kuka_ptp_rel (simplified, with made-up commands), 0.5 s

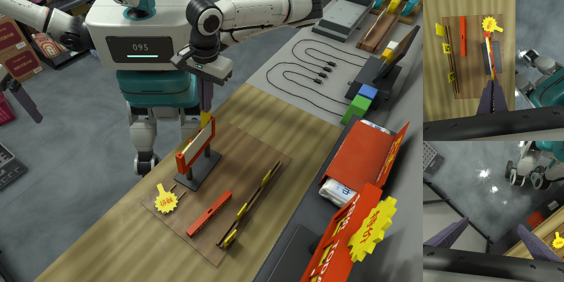R joints -14 129 29 106 -50 89 -150, 381 -335 261, 0 0 -100, 0 100 0, 128. L joints 139 49 -106 113 -53 98 30, 348 207 275, 0 -1 -100, -53 -85 0, 3. Torso joints 294. Base. Camera 868 224 796, -60 0 -80, 0 100 0

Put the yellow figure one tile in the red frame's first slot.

R: PTP_REL {A1 0.05, A2 0.00, A3 0.01, A4 0.05, A5 0.01, A6 0.01, A7 0.04}
L: PTP_REL {A1 -3.36, A2 1.73, A3 -1.48, A4 4.77, A5 -3.93, A6 -4.25, A7 1.60}
L: GRIP(0.2)
